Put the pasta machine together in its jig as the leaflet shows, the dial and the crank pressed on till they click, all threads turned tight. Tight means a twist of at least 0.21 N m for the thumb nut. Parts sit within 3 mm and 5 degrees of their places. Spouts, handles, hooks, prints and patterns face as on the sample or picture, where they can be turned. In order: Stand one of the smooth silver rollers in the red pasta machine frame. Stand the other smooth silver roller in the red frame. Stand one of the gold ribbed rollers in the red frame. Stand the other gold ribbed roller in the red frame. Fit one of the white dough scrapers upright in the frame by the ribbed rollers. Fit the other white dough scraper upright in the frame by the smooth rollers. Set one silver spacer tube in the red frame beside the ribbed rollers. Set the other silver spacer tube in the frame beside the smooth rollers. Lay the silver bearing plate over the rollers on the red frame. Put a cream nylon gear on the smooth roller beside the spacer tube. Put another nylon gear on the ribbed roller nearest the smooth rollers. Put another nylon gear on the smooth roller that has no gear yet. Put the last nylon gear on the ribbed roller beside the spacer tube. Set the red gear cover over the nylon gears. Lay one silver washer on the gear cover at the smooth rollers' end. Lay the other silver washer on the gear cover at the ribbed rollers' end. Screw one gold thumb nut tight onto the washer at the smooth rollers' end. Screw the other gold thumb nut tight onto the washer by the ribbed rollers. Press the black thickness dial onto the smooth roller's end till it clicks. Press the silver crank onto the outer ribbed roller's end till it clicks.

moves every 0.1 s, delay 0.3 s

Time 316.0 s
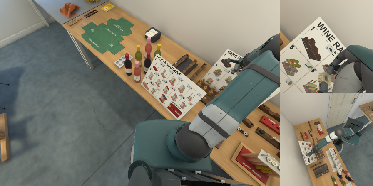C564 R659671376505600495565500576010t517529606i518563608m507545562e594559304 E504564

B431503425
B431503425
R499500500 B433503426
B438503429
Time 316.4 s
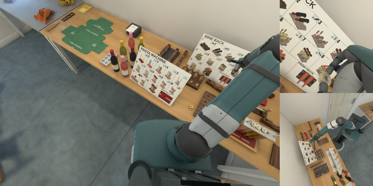C564 R659671376505600495565500576010t517529606i518563608m507545562e595559303 E504564

B444502435
B452501444
R499500501 B461501455
R499500501 B472500466
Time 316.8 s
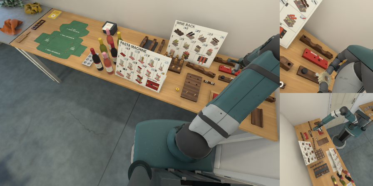C564 R659671376505600496565500576010t517529606i518563608m507545562e595559305 E504564

B484500480
R499501502
R499501503
hold
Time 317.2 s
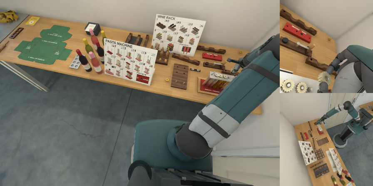C564 R659671377505600496565500576010t517529606i518563608m507545562e594559309 E504564

hold
hold
hold
hold
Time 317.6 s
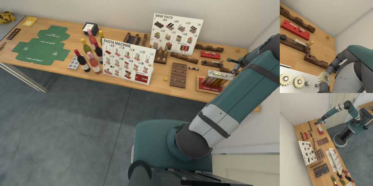C564 R659671377505600496564500576010t517529606i518563608m507545562e594559308 E504564

R500496500
R500493500
R501496500
R502503501
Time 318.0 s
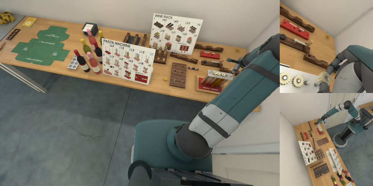C564 R659671377505600496565500576010t517529606i518563608m507545562e593559308 E504564

R503511501
R503516501
R503519501
R503519501
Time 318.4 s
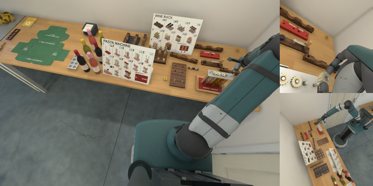C564 R659670377505600496565500576010t517529606i518563608m507545562e594560309 E504564

R502513501
R501506500
R500500500
hold
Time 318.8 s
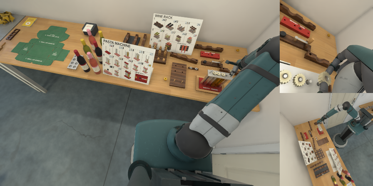C564 R660678377505600495565500576010t517529606i518563608m507545562e596564311 E504564

hold
hold
R501507502
R501514504
R501519505
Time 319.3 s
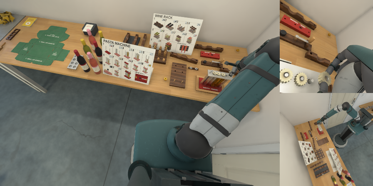C564 R660679377505600495565500576010t517529606i518563608m507545562e596565311 E504564

R501518504
R501514502
R500509501
R500507500
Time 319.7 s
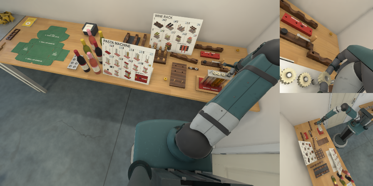C564 R661685379505600495564500576010t517529606i518563608m507545562e598570313 E504564

R500506500
R500505500
R500504500
hold
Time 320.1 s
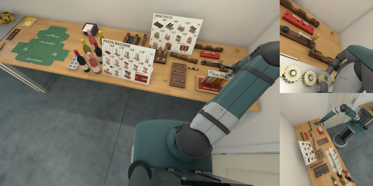C564 R661688379505600496564500576010t517529606i518563608m507545562e599572314 E504564

hold
hold
R500504500
R500507500
R500506500
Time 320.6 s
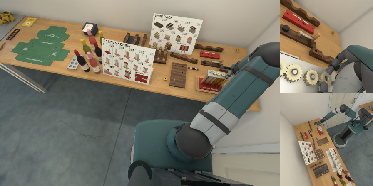C564 R661689379505600496564500576010t517529606i518563608m507545562e600573315 E504564

hold
hold
Rt499502499i501494497
Rt500501500i501498499
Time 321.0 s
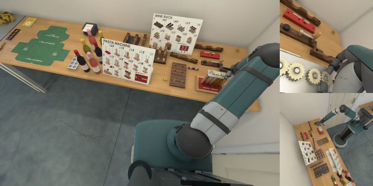C564 R661691379505600496564500576010t517529606i518563608m507545562e600574315 E504564

Rt500499500i500501500
Rt500497500i500503500
Rt499494501i499505500
Rt499491501i498509500m500499505
Rt500495500i499506500m500498507
Rt500498499m500498508
R500499500t500501499m500500506
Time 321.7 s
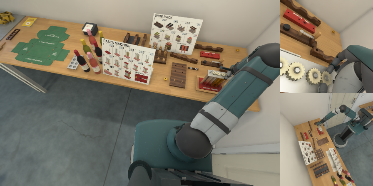C564 R661692379505600496564500576017t516524607i517568608m507545562e600574315 E504564

R500494500m500501505
R500488500
R500483500
R499480500
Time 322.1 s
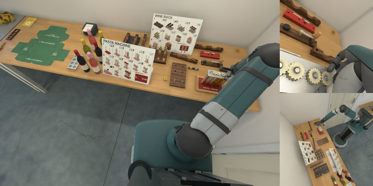C564 R661691379505600496565500576022t516521607i517573608m507543572e600574315 E504564

R500481500
R500485500
R500491500
hold
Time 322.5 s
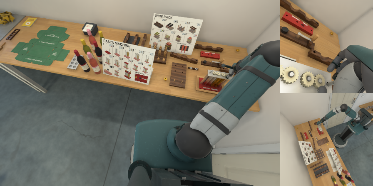C564 R661684379505600496564500576022t516521606i517573608m507544574e598569313 E504564

hold
hold
R495502500501502501500
R491503501503505503500
